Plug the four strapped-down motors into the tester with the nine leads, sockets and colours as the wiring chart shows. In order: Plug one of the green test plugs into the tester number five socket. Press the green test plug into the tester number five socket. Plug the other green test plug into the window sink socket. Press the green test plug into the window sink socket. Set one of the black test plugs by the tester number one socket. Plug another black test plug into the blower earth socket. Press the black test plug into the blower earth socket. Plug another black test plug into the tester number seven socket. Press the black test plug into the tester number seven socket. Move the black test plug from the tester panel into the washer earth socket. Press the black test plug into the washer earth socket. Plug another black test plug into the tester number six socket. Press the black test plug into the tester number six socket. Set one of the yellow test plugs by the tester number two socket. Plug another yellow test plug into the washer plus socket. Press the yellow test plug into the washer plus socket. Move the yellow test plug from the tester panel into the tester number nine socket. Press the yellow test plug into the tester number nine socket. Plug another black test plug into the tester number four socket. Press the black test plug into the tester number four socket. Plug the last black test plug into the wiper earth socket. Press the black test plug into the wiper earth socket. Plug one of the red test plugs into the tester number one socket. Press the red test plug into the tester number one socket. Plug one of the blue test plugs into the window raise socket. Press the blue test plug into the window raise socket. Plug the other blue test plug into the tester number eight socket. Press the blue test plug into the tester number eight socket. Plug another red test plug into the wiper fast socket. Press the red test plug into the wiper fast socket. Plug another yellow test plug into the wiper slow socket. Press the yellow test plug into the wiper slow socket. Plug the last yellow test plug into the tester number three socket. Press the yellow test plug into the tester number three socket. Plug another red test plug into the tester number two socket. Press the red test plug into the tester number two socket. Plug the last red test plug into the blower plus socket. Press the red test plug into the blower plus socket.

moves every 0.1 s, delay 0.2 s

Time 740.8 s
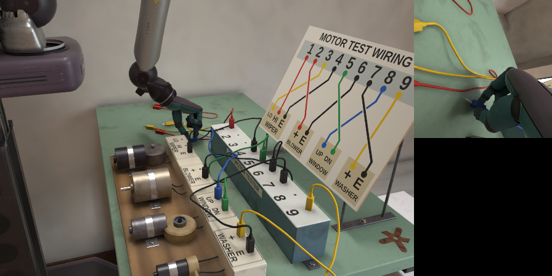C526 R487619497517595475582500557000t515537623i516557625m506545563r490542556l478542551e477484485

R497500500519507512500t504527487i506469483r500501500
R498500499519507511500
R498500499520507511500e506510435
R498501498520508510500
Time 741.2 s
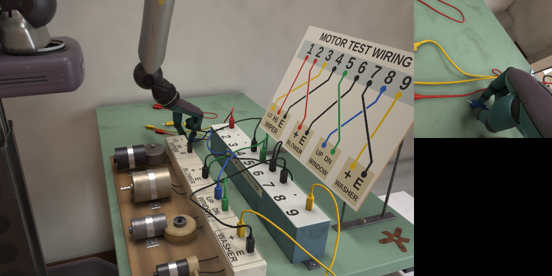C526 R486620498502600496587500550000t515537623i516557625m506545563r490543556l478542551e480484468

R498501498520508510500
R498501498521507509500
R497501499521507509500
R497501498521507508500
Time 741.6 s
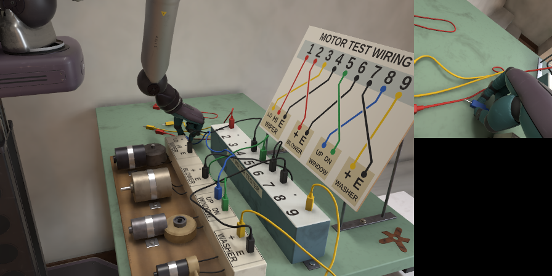C526 R485621499491598519591500542000t515537623i516557625m506545563r490543556l478542551e481489446

R497502499521507508500
R498502499521508508500
R497502499520507507500
R498502499514505504500t504528487i506468482e476534451
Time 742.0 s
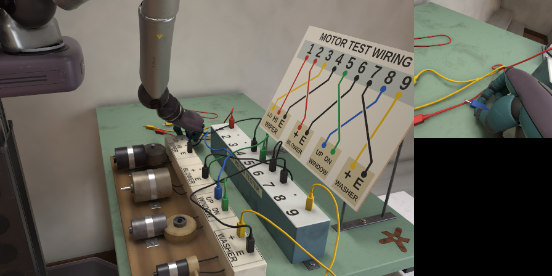C526 R484621499484589543594500534000t515537623i516557625m506545563r490543556l478542551e476500422

R498501499508503502500
R498501500503501501500t504530486i506467482
R498501501
hold
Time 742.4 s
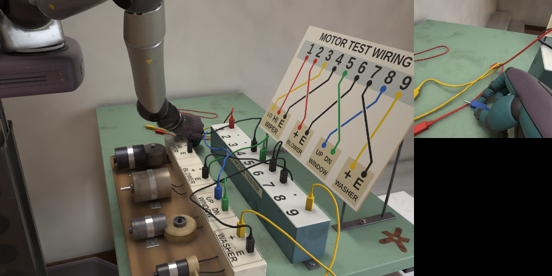C526 R484621499483582555595500530000t515537623i516557625m506545563r490543556l478542551e470509409

hold
Rt504529487i506468483e506496509
Re514488522
Re521482537
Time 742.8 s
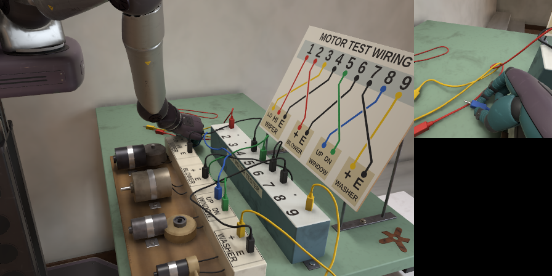C526 R484621499483582555595500530000t515537623i516558625m506545563r490543556l478542551e470509410

Rt504528487i506469484e524479546
Rt504527488i506469485e524479552
Rt503526488i505470485e522481555
Re520483558
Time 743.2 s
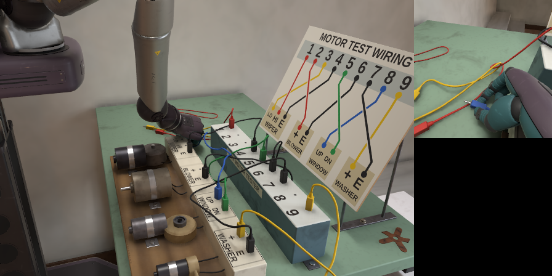C526 R483621499483582555595500530000t515538623i516558626m506545563r490543556l478542551e477502423

Rt503524490i505471487e518485562
Rt503523491i504472488e515489563
Rt503522491i504473488e512492565
Rt503521492i504474489e509495564
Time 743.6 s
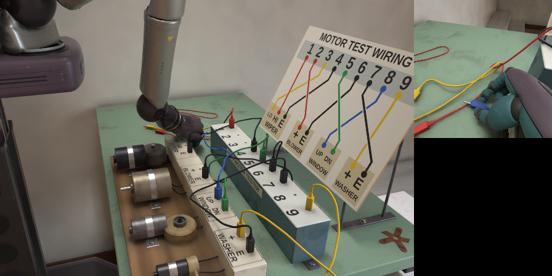C526 R483621499483582555595500530000t515538623i517558626m506545563r490543556l478542551e483497442

Rt502516495i503479492e505498551
Rt502513496i503482493
Rt502511497i503484495
Rt501509498i502487496
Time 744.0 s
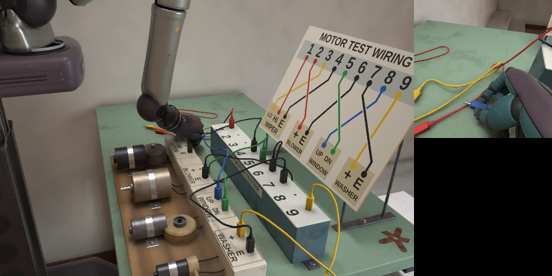C526 R483621499483582555595500530000t515537624i516558626m506545563r490543556l478542551e485495458

Rt501507498i502489496
Rt500506499i501490497m500499501r500500501l500499501
Rt500505499i501491498m500499502r500499502l501499502
R499492500499499499500t500504499i501492498m500499504r500499503l501499503
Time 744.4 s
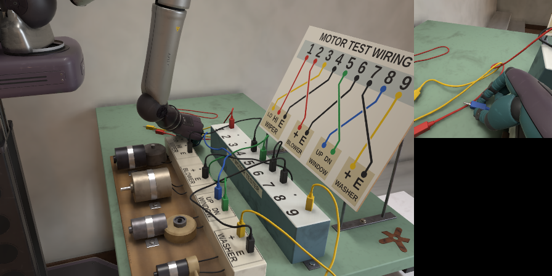C526 R483621499483582555595500530000t515536624i516558626m506545563r490543556l478542551e485495459

R500475499497498499500i501492498m500499504r500499503l501499503
R502456499495495498500m500500504r500499503l500499503
R503440497492491497500t501505499i501494498m500500503r500499503l500499503
R504433496489489495500m500500503r500499503
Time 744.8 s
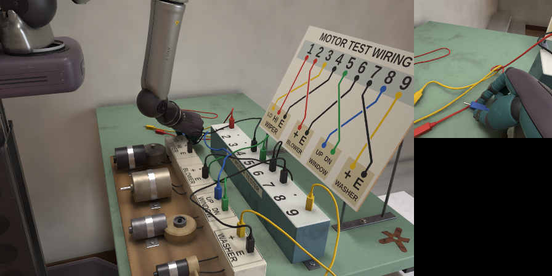C526 R484614499482583552595500532001t514534625i516557627m506544568r490542560l479540554e482487460

R505430494488487494500m500500503l501500502
R506431490488487494500t501505499r500500502e434425507
R509433483488486494500i501495499
R512437476488487494500m500500501
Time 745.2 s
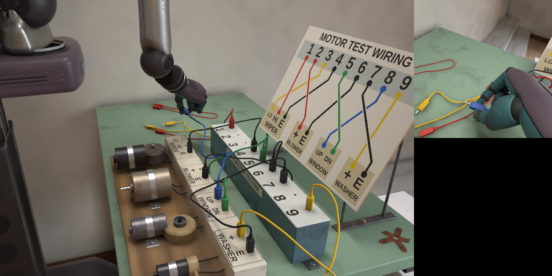C526 R485592497481590539589499545001t514534625i516557626m506544571r490541563l479540557e464459463

R514441468488487493500l500499501
R515446461488487492500t500504499
R516450456489486492500m500500501r500500501
R517453452489486492500
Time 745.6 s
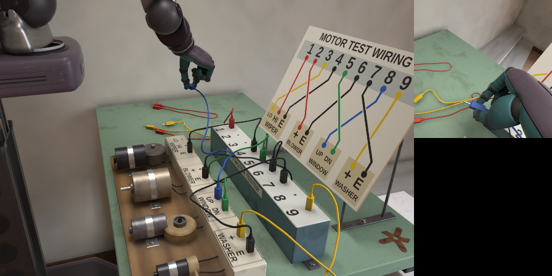C526 R490571487485596523581499558001t515534625i516558627m506544572r490541564l479539558e441443462

R517457450489486492500
R517460447490487491500
R518463446490487491500
R518465444491487490500
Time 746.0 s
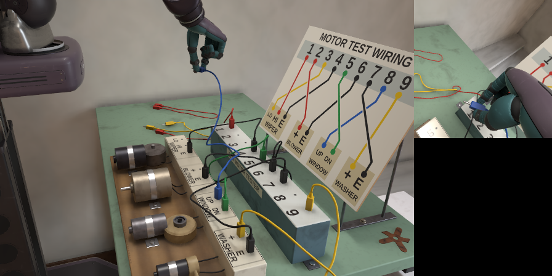C526 R497556470492599509571499571001t514534625i516557627m506544573r490541565l479539558e430438461

R519469443491486490500
R518472441491486490500
R519475439491487489500
R519478438492487489500
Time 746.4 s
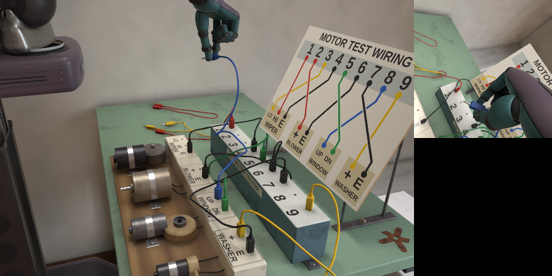C526 R504545450504600498559500581001t514534625i516557627m506544573r490541565l479539558e429438459

R519482437493487488500
R519486436494487488500
R519490435494487488500
R519494434494487487500e525517467
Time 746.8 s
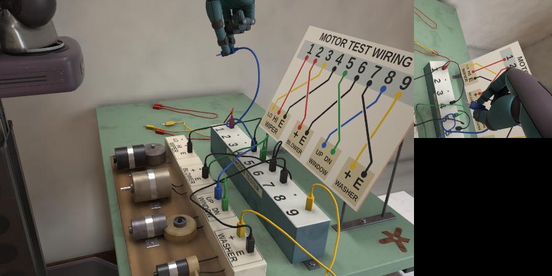C526 R512538429518598491545500589001t514534625i516557627m506544573r490541565l479539558e435440453

R519498434495487487500e525521462
R518503434495487487500e525525458
R518508435496486487500e525530455
R517514436496487486500e524535451
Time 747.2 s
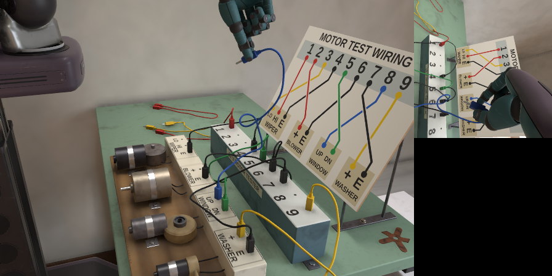C526 R520537406534593489531500595001t514534625i516557627m506544573r490541565l479539558e444447441

R517520437497487486500e522540448
R516527439497487486500e519547446
R516534443498487486500
R515543451498487486500
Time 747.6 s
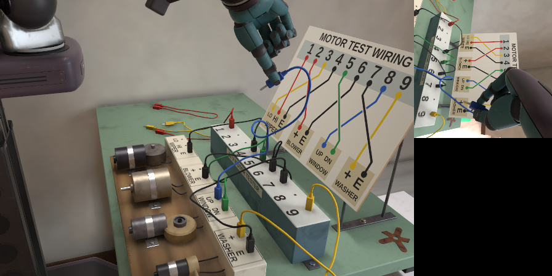C526 R527543384550586493515500599001t514534625i516557627m506544573r490541565l479539558e452460424

R514552462499487485500
R513559478499487485500
R512562498500487485500
R513557519500487486500
